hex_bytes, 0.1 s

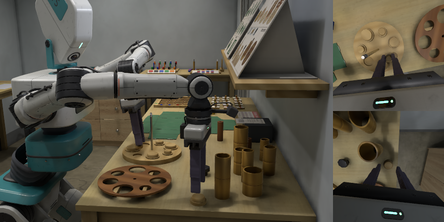R 77 400 868, 0 100 0, -27 0 -96, 58. L -101 392 1214, 14 99 -3, -21 0 -98, 22. Base. Camera 458, 0 23 97, 100 2 0

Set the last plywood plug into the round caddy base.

8008008008008008008C97F384C84C8027E882CEAA800800800
